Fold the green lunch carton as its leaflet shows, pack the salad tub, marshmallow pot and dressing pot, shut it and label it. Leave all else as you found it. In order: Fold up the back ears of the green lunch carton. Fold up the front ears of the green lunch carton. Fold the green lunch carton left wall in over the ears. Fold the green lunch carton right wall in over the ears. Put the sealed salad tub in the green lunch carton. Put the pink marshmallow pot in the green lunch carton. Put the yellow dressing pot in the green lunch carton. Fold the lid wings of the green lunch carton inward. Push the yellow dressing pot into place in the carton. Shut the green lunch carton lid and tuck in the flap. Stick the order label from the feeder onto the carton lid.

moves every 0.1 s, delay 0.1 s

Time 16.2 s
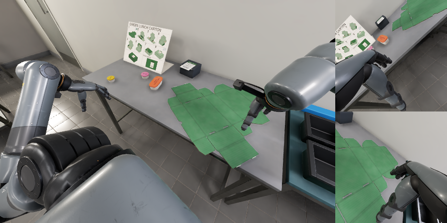C548 R570584316499600500567501574096t517487622i529606624m506607625r482607621e611543229 L414602353500600501432501427096t517513622i529394624m506393625r482393621e400597260 E542548

hold
R500498500 L500498500
R500493500e500493500 L500493500e500493500
R500486500e500486500 L500486500e500486500
R500481500e500481500 L500480500e500481500
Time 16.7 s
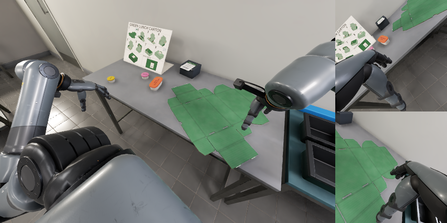C548 R570584316499600500567501574096t517487622i529606624m506607625r482607621e611544229 L414601353500600501432501427096t517513622i529394624m506393625r482393621e400598260 E542548

R500476499e500478500 L500476499e499479501
R500476500e500478500 L500476500e499479501
R500479500e500480500 L500479500e500480500
R500479500e500480500 L500479500e500479500
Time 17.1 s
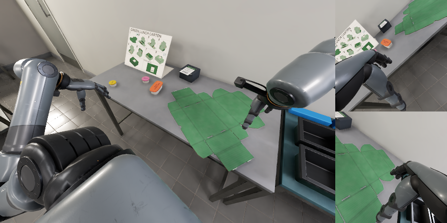C548 R570582316499600500567501574096t517487622i529606624m506607625r482607621e611544229 L414600353500600501432501427096t517513622i529394624m506393625r482393621e400597261 E542548

R500479500e500479500 L500479500e500479500
R500480500e500479500 L500479500e500479500
R500479500e500479500 L500479500e500479500
R500479500e500479500 L500480500e500480499
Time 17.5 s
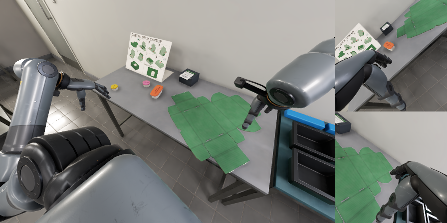C548 R570582316499600500567501574096t517487622i529606624m506607625r482607621e611544229 L414600353500600501432501427096t517513622i529394624m506393625r482393621e400597261 E542548

R500480500e500480500 L500481500e500480499
R500480500e500480500 L500480500e500480500
R500480500e500480500 L500480500e500480500
R500482499e500481500 L500482499e501481499
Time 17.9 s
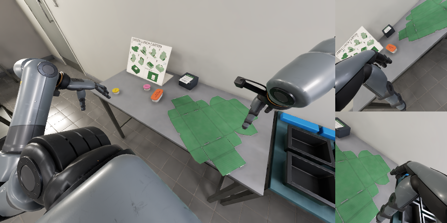C548 R570582316499600500567501574096t517487622i529606624m506607625r482607621e611544229 L414600353500600501432501427096t517513622i529394624m506393625r482393621e399597261 E542548

R500487499e501483499 L500487499e502483497
R500494500 L500493500e502490498
hold
hold
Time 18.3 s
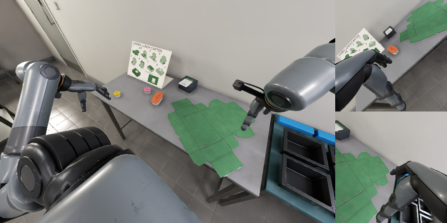C548 R570584316499600500567501574096t517487622i529606623m506607625r482607621e611543229 L414602353500600501432501427096t517513622i529394624m506393625r482393621e400597260 E542548

hold
hold
hold
E512498
E537493
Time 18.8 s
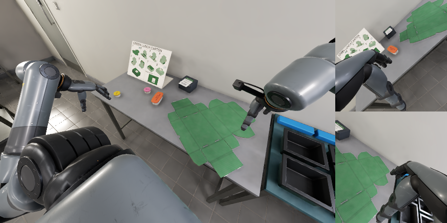C548 R570584316499600500567501574096t517487622i529606624m506607625r482607621e611543229 L414602354500600501432501427096t517513622i529394624m506393625r482393621e400597260 E542548

E571487
E601481
E618478
E619477
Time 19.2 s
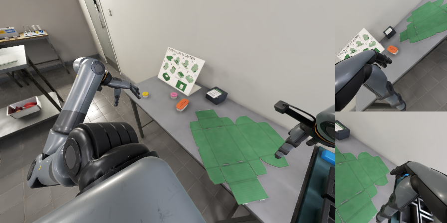C545 R593585289499600500587501550096t517487622i529606623m506607625r482607621e605544193 L456603372501600501413501451096t517513622i529394624m506393625r482393621e414598288 E560545

E602481
E570487
hold
hold
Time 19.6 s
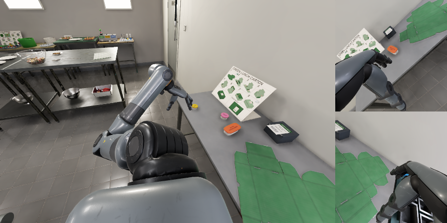C541 R609587245499600500599501511096t517487622i529606623m506607625r482607621e582546152 L518605376501600500400501490096t517513622i529394624m506393625r482393621e445600316 E584540

hold
hold
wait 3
B500500502
B500500508
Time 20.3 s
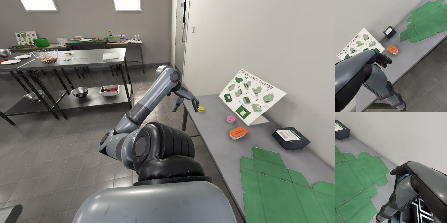C540 R610587242499600500600501508096t517487622i529606623m506607625r482607621e579546150 L522605375501600500400501493096t517513622i529394624m506393625r482393621e448600317 E586540

B500500517
B500500526
B500500534
B500500541
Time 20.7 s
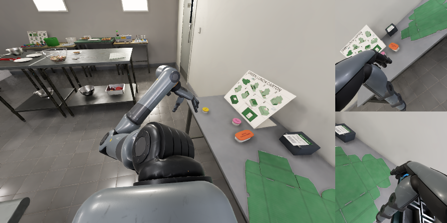C540 R610587242499600500600501508096t517487622i529606623m506607625r482607621e578546149 L522605375501600500400501493096t517513622i529394623m506393625r482393621e449600318 E586540

L499500500 B500500547
R500500501 B500500553
L499500500 B500500559
B500500565
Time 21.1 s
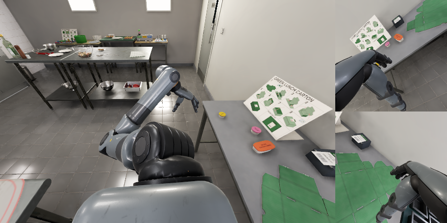C540 R610587242499600500600501508096t517487622i529606623m506607625r482607621e577546148 L522605375501600500400501494096t517513622i529394623m506393625r482393621e450600318 E586540

B500500570
L499500500 B500500574
B500500577
L499500500 B500500580
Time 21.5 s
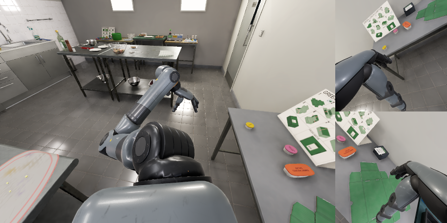C540 R610587242499600500600501508096t517487622i529606623m506607625r482607621e577546147 L522605375501600500400501493096t517513622i529394623m506393625r482393621e451600318 E586540

B500500582
B500500583
B500500583
B500500582
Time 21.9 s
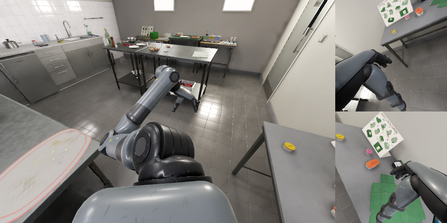C540 R610587242499600500600501508096t517487622i529606623m506607625r482607621e577546147 L522605375501600500400501493096t517513622i529394623m506393625r482393621e451600318 E586540

R499499500 B500500581
B500500579
R500500500 B500500576
B500500571
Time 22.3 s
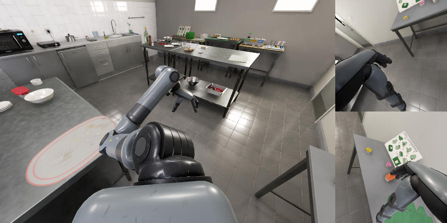C540 R610587242499600500600501508096t517487622i529606623m506607625r482607621e577546147 L522605375501600500400501493096t517513622i529394623m506393625r482393621e451600318 E586540

B500500566
B500500561
B500500556
B500500549
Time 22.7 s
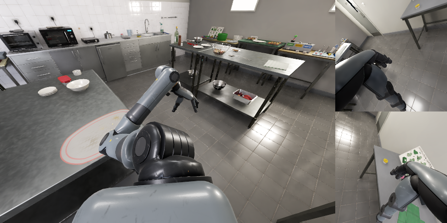C540 R610587242499600500600501508096t517487622i529606623m506607625r482607621e578546148 L522605375501600500400501493096t517513622i529394623m506393625r482393621e450600318 E586540

R500500499 L501499499 B500500542
B500500534
R500500498 B500500527
B500500519
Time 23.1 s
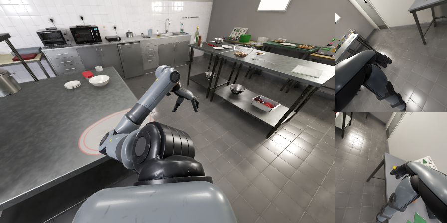C540 R610587242499600500600501508096t517487622i529606623m506607625r482607621e579546149 L522605375501600500400501493096t517513622i529394623m506393625r482393621e449600318 E586540

L501500500 B500500511
R500500499 B501500504
L501500499 B507500500
B516500499
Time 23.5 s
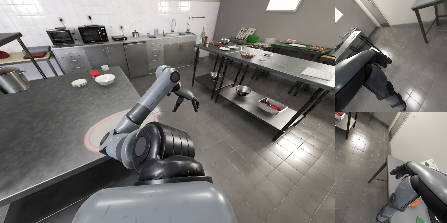C540 R610587241500600500600500508096t517487622i529606624m506607625r482607621e579546150 L523605375501600500400501494096t517513622i529394623m506393625r482393621e448600317 E586540

B526500499
B535500499
B544500500
B551500500
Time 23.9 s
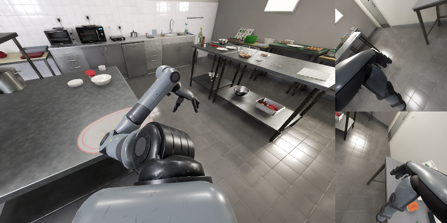C540 R610587241500600500600500508096t517487622i529606623m506607625r482607621e577546149 L523605375501600500400501494096t517513622i529394623m506393625r482393621e446600317 E586540

B557500500
B562500500
B565500500
B567500500
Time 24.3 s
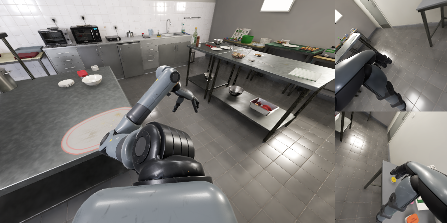C540 R610587241500600500600500508096t517487622i529606623m506607625r482607621e576546149 L523605375501600500400501493096t517513622i529394623m506393625r482393621e445600317 E586540

B568500500
B566500500
B563500500
B559500500
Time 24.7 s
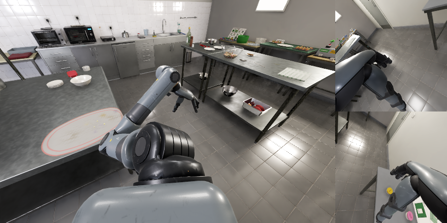C540 R609587241499600500600501508096t517487622i529606623m506607625r482607621e575546149 L522605375501600500400501493096t517513622i529394623m506393625r482393621e444600317 E586540

B553500501
B546500501
B538500500
B530500500
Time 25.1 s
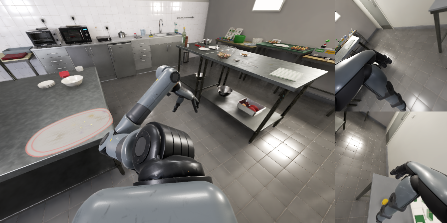C540 R609588241499600500600501508096t517487622i529606623m506607625r482607621e576546149 L522605375500600500400500493096t517513622i529394623m506393625r482393621e445600317 E586540

B520500500
B510500500
B502500498
B500500493
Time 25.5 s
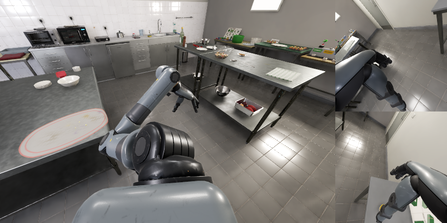C540 R609588241499600500600501508096t517487622i529606623m506607625r482607621e578546150 L522605375500600500400500493096t517513622i529394623m506393625r482393621e447600317 E586540

B500500486
B500500479
R503501499 B500500472
L502500499 B500500466
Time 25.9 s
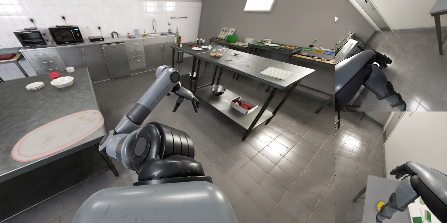C540 R610587241499600500600501508096t517487622i529606623m506607625r482607621e580546150 L522605375501600500400501493096t517513622i529394623m506393625r482393621e447600317 E586540

B500500460
R499499499 B500500455
L500499500 B500500450
B500500445
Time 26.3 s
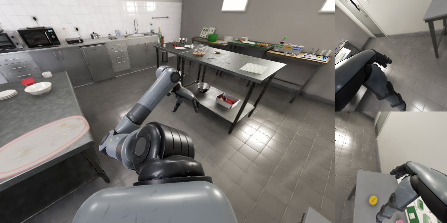C540 R610587241499600500600501508096t517487622i529606623m506607625r482607621e581546151 L523605375501600500400501493096t517513622i529394623m506393625r482393621e447600317 E586540

B500500440
R500500499 B500500435
L500500499 B500500431
B500500427
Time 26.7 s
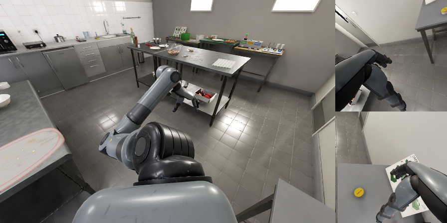C540 R610587241499600500600501508096t517487622i529606623m506607625r482607621e581546152 L523605375501600500400501493096t517513622i529394623m506393625r482393621e446600316 E586540

R500500499 B500500424
B500500421
B500500419
L500499500 B500500417
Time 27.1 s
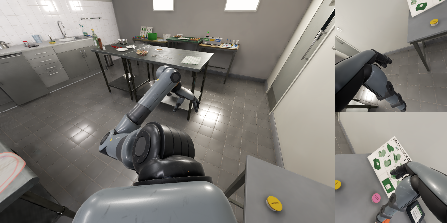C540 R610587241499600500600501508096t517487622i529606623m506607625r482607621e581546152 L523605375501600500400501493096t517513622i529394623m506393625r482393621e445600316 E586540

B500500416
B500500415
L500500499 B500500415
B500500415
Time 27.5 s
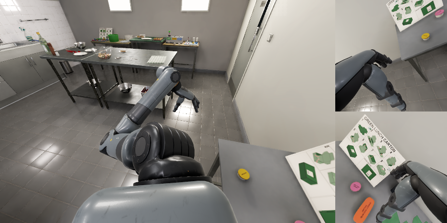C540 R610587241499600500600501508096t517487622i529606623m506607625r482607621e581546152 L523605375501600500400501494096t517513622i529394623m506393625r482393621e445600316 E586540

B500500416
B500500418
B500500420
B500500423
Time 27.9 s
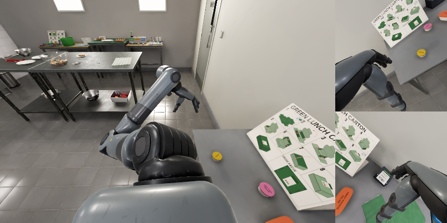C540 R610587241499600500600501508096t517487622i529606623m506607625r482607621e581546152 L523605375501600500400501493096t517513622i529394623m506393625r482393621e445600316 E586540

B500500426
B500500430
B500500433
B500500438
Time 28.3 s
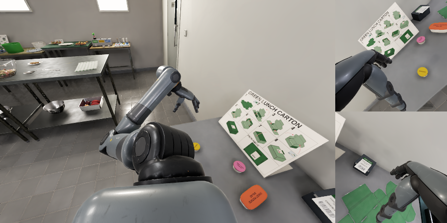C540 R610587241499600500600501508096t517487622i529606623m506607625r482607621e581546152 L523605375501600500400501494096t517513622i529394623m506393625r482393621e446600317 E586540

B500500443
L499500501 B500500448
B500500453
B500500459
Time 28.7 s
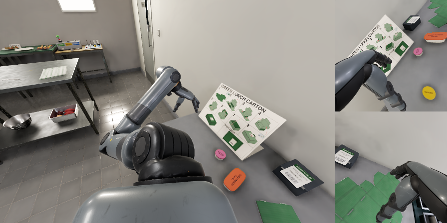C540 R610587241499600500600501508096t517487622i529606623m506607625r482607621e580546151 L523605375501600500400501494096t517513622i529394623m506393625r482393621e447600317 E586540

B500500466
R499500501 L499500500 B500500472
B500500478
L499500500 B500500484
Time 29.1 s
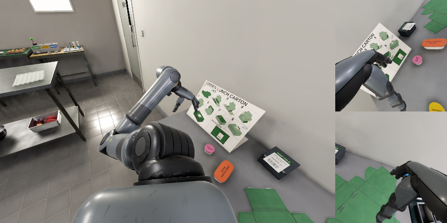C540 R610587241499600500600501508096t517487622i529606623m506607625r482607621e580546150 L523605375501600500400501493096t517513622i529394623m506393625r482393621e447600317 E586540

R500500501 L499500500 B500500491
hold
hold
B500500500
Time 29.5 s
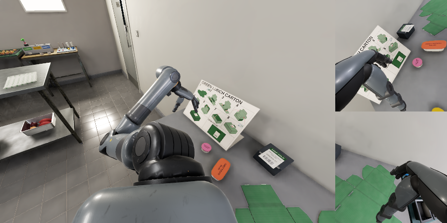C540 R610587241499600500600501508096t517487622i529606623m506607625r482607621e579546150 L522605375501600500400501493096t517513622i529394623m506393625r482393621e448600318 E586540

E491501
E469504
E439509
E407514
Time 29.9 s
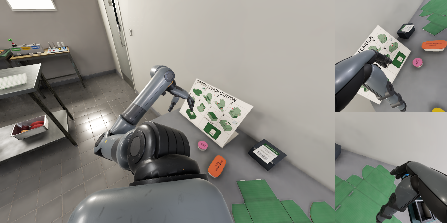C541 R608587249499600500599501515096t517487622i529606623m506607625r482607621e585546156 L512605377501600500401501486096t517513622i529394623m506393625r482393621e442600314 E582541

E380519
E360522
E349524
E348523
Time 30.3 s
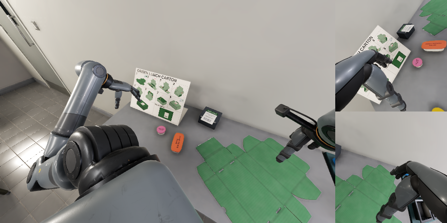C545 R583585303499600500578501562096t517487622i529606623m506607625r482607621e609544209 L436603365501600501421501439096t517513622i529394623m506393625r482393621e407598275 E552545

E357522
E376519
E404515
E438510
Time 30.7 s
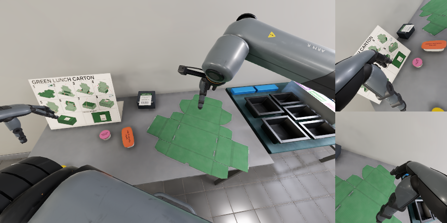C551 R526583339500600500529501596096t517487622i529606623m506607625r482607621e600542278 L369601307500600501470501405096t517513622i529394623m506393625r482393621e396596216 E517551

hold
hold
hold
hold
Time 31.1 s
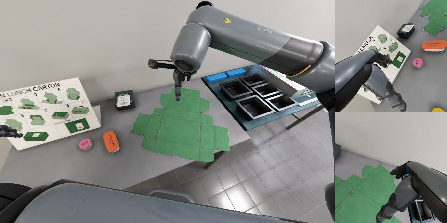C552 R508583343500600499514501599096t517487622i529606623m506607625r482607621e592542293 L359600286500600501485501401096t517513622i529394623m506393625r482393621e400596201 E508552

hold
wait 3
R498501498499500502500
R495503495497499504500
R491506492495499507500e502503499
